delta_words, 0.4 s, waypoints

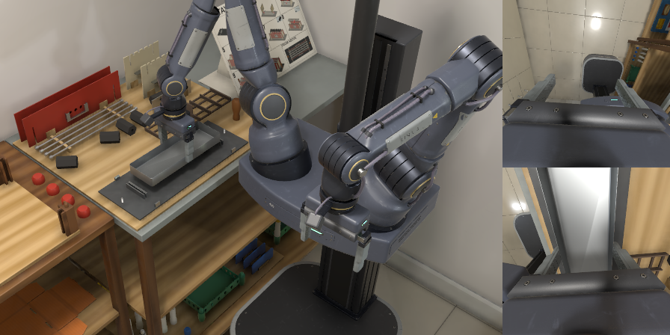R -187 1105 1381, 0 100 0, -76 0 65, 88. L 168 902 833, 0 100 0, -77 0 64, 110. Base. Camera 1178, 1 64 76, 100 -2 0

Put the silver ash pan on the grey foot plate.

R down 8 tipaway 0 close 10 L tipaway 0
